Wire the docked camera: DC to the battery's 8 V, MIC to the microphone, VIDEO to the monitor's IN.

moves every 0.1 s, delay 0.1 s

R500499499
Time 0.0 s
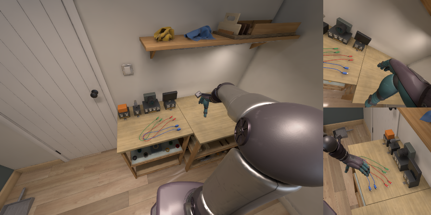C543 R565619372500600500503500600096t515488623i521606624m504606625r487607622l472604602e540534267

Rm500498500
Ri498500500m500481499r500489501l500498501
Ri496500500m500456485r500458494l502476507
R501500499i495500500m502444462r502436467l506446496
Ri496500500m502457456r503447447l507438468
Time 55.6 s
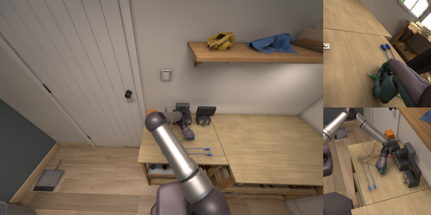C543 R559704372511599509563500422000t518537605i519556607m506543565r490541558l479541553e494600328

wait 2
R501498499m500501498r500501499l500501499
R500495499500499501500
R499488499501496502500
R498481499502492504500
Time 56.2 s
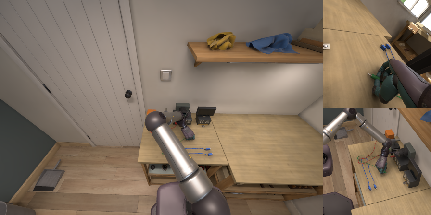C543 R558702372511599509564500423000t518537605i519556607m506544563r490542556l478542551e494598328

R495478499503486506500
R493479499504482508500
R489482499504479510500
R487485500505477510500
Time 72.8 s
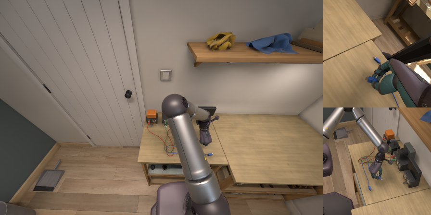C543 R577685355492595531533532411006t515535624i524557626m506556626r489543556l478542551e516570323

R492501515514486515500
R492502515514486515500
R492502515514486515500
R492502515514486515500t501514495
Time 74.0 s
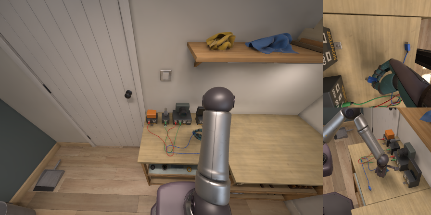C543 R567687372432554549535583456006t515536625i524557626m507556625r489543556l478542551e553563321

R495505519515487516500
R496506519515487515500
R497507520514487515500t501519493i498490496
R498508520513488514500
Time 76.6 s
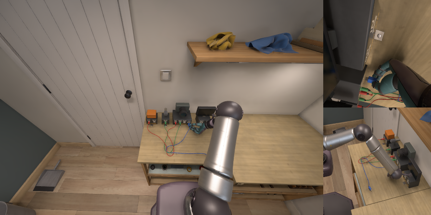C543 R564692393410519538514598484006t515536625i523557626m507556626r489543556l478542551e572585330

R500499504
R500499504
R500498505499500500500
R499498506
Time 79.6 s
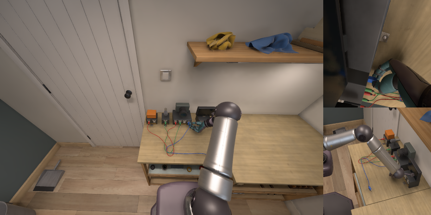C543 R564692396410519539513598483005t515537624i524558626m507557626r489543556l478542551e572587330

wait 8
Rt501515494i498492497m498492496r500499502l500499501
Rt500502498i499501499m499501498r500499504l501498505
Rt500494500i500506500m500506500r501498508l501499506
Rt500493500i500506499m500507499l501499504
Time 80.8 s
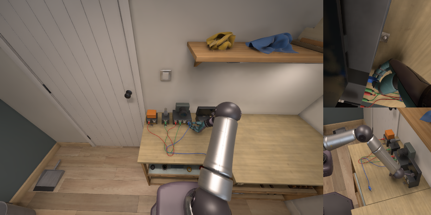C543 R564692396410519539513598483009t515535624i524560625m507559625r490541560l478540555e572587330

Rt500492501i500505500m500507501r500500504
Rt500496500i500502500m499506500r500500502l500500502
Rt500499500r500500502l500500502
Rm499506501
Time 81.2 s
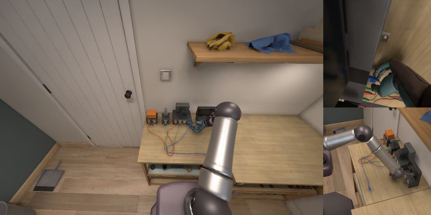C543 R564691396410519539513598483019t515529624i524564625m506562624r490540565l478540558e572587331

R503500496
R506498494499501499500m500507501l500499501
R513494489496503496500
R518488486494506493500
R516480484491509489500
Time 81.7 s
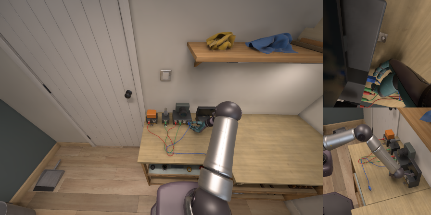C543 R566690394411522539515597480021t515529624i524564625m506567625r490540566l478539559e571584329

R510476482488512486500m500498500
R506477479487513484500m500496500
R504482476486514483500
R505488473486513483500
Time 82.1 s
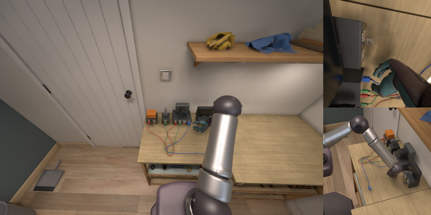C543 R570684389421541546526590466021t515529624i524564625m506566625r490540566l478539559e561571326

R505492472486513483500
R505495471486513483500
R505496471486513483500
R505498471486513483500
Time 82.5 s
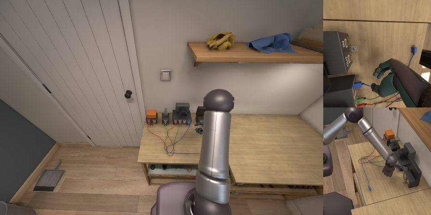C543 R573683380438562549536577448020t515529624i524564625m506565625r490540566l478539559e548564323

R505498472486513483500t500499500i500501500m500501500
R505499472486514483500
R505499472486514483500
R505499472486514483500
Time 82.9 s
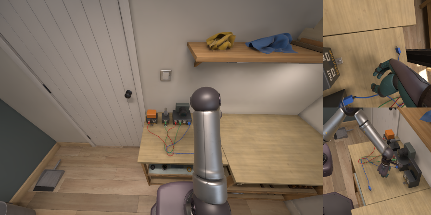C543 R575683371459579545540560431022t515529624i524565625m506565625r490540566l478539559e534563322

R505500472486513483500t500499500i500501500
R505500473486513484500
R505500472486513484500
R506500473486514483500
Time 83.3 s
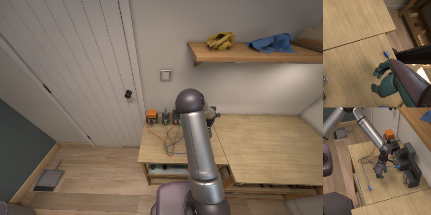C543 R578683362481591537538541417023t515528624i524566625m506566625r490540566l478539559e522567323

R505501473486514483500m500501500
R505501474486514483500
R506501473486513483500
R506501473485513483500
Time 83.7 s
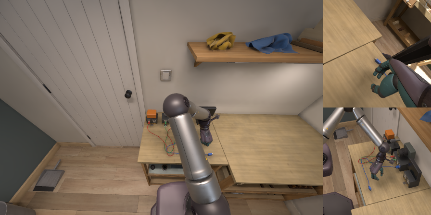C543 R581684352504597523530520407023t515528624i524566625m506566625r490540566l478539559e511574325

R506502473485513483500t500499500i500501500
R506503474486513484500
R506506474486513484500m500501500
R506510475486513484500t500499500
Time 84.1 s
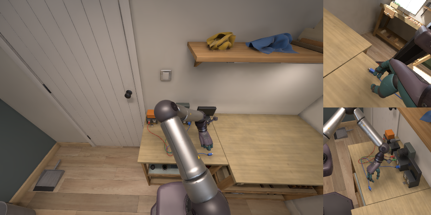C543 R583685343525597505517500402025t515527624i524567625m506567625r490540566l478539559e503585328

R506513477487513484500
R504515483490510488500
R503514490494507492500
R501510495497503496500
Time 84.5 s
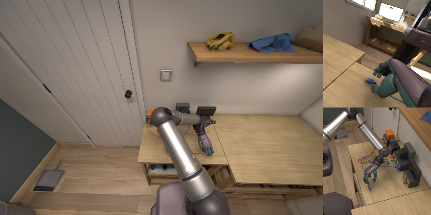C543 R585689336540591487503485401026t515526624i524567625m506567625r490540566l478539559e501598331

hold
hold
hold
hold
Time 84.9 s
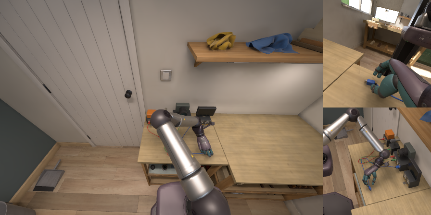C543 R585691335542590485501483401026t515526624i524567625m506567625r490540566l478539559e500600332

hold
hold
R502499500
hold
hold
R501500499
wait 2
R501502498
R501505498
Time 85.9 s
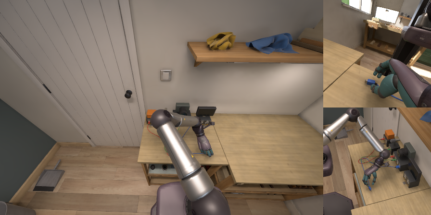C543 R586691335542590485501483401026t515526624i524567625m506567625r490540566l478539559e501600332

R501510497
R502514496500501501500
R502515495
R501514496
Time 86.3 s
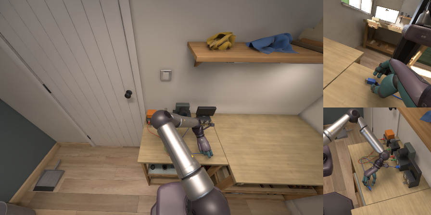C543 R586694334541590484500483401026t515526624i524567625m506567625r490540566l478539559e501602333

R501510497500500500500
R501506498
hold
hold
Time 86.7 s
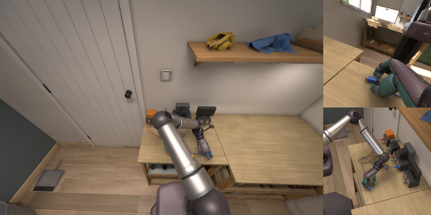C543 R586697334541590484500483401026t515526624i524567625m506567625r490540566l478539559e502604334

R500500499
Rt500505500i500495500m500495500
hold
Ri500495500m500495500
Rt500504500i500495500m500495500
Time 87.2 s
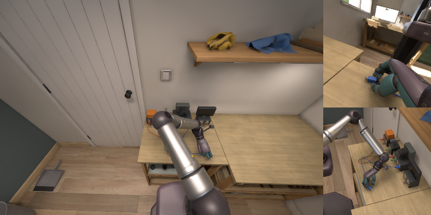C543 R586697334541590484500483401017t515531624i524562625m506563625r490540566l478539559e502604333

Rt500504500i500495500m500495500
Rt500504500i500494500m500495500
Rt500504500i500494500m500494500
Rt500499500i500499500m500495500
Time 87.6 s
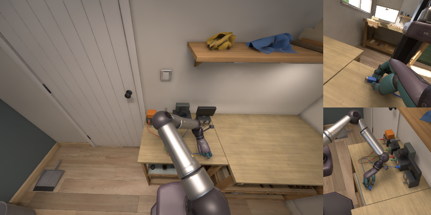C543 R586697334541590484500483401009t515534625i524557626m506557626r490540566l478539559e502604334

Rt500501499i499498499m500499499
Rt501508498i498495498m500498498
Rt502516495i498492497m500496497r500500497l501501498
R501500499t502519494i498491497m500493497
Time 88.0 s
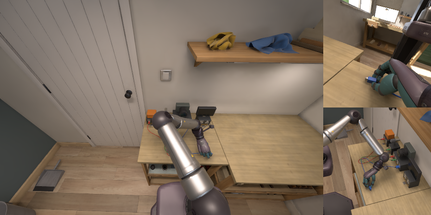C543 R586697334541590484500483401007t515534624i524556626m506556625r490540565l478539559e502604333

Ri498490497l501501497
R501500499m499492496r500500497
Rl500500498
Rt502518494i498490496r500500497l500500498
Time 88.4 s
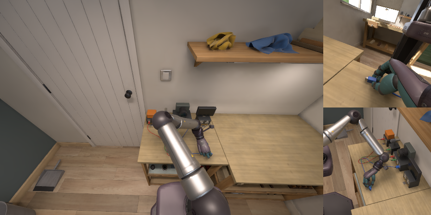C543 R586697334541590484500483401006t515535624i524556626m506555625r490540561l479540555e502604334

hold
Rr500500497l500501498
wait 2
R501498499r499501498l500501498
R501495499501499501500
R502487499503497504500
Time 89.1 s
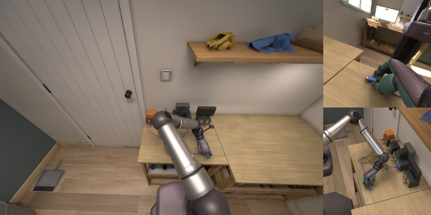C543 R586697334541590484500483401006t515535624i524556626m506555625r490541557l478541552e502604333

R502479499506494507500r500502499l500500499
R504474501509491511500
R505474504512489514500
R508477508513488516500
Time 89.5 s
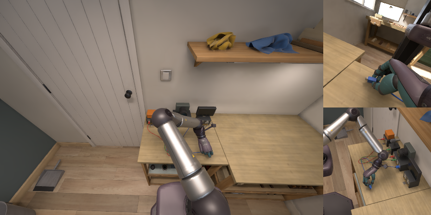C543 R586691334534594493508490401006t515535624i524556626m506555625r490543556l478542551e503591330

R510481512514487516500
R512486515514487517500
R512491518514487517500
R513495519514487517500
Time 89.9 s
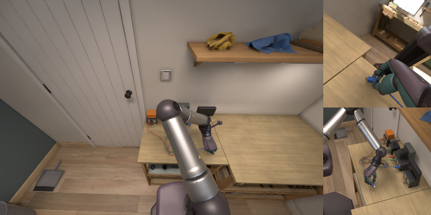C543 R588685339516598512523508403006t515535624i524556626m506555625r490543556l478542551e512577327

R513498520515487516500
R513499520515486516500
R513500521515487517500
R513501521515487517500
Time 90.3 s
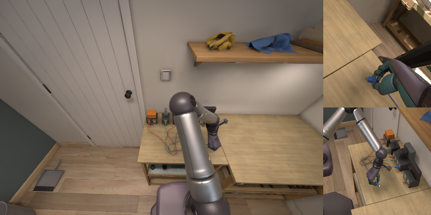C543 R591685347494596528533529410006t515535624i523556626m506555625r490543556l478542551e526568325

R513502521515487517500
R513502521515486517500
R513501521514486517500
R513501522514487517500
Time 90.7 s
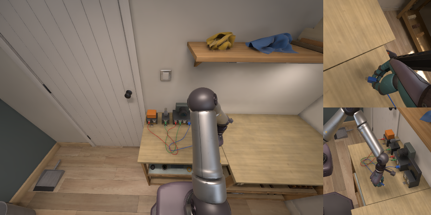C543 R594685355471587541538549422006t515535624i523556626m506555625r490543556l478542551e544564323

R513502522514487517500
R513503521515487517500
R513503521515487517500
R512503521515487517500
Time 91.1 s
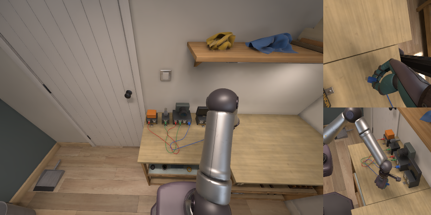C543 R597686362449572547537568437006t515535624i523556626m506555625r490543556l478542551e561566321

R512503522515487517500
R511504523515487517500
R511504523515487517500
R510505523515487517500
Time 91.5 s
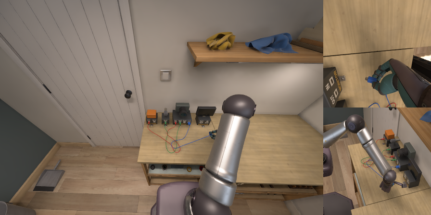C543 R600686370430552548531583454006t515535624i523556626m506555625r490543556l478542551e576573321

R510506524515487517500
R508508525514487516500
R507509525513488515500
R504508520510491511500
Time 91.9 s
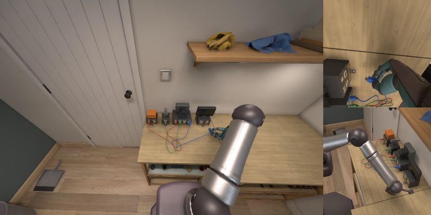C543 R603688378415530543520594472006t515535624i523556626m506555625r490543556l478542551e589587320

R502506514507494508500
R500503507
R499502503
hold
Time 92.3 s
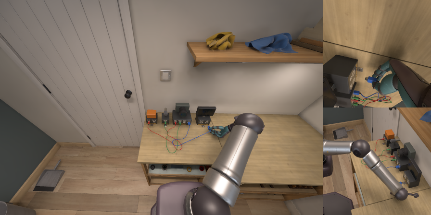C543 R603689383410519539513597481006t515535624i523556626m506555625r490543556l478542551e594595321

hold
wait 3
R499499499
R498498499
hold
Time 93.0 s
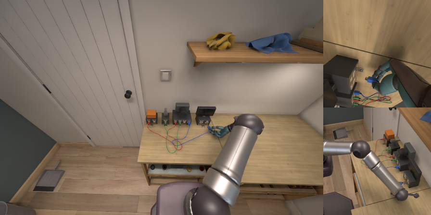C543 R603690383410519539512597481006t515535624i523556626m506555625r490543556l478542551e594595321

hold
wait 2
R500501502
R500502506500501501500
R500504514500502501500
